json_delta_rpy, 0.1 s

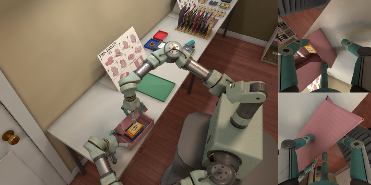R 497 -36 156, -12 1 -99, -99 7 12, 65, tips 0 -44 147, 33 23 147, -33 19 146. L 529 105 64, -20 -58 -79, 26 74 -62, 100, tips 0 58 146, 50 -29 146, -50 -29 147. Base. Camera 228 570 1105, 24 -62 -75, -93 -36 0

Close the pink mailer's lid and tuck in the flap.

{"right": {"grip": 0.44}, "left": {"position": {"x": 0.0, "y": -0.3, "z": -2.8}}}
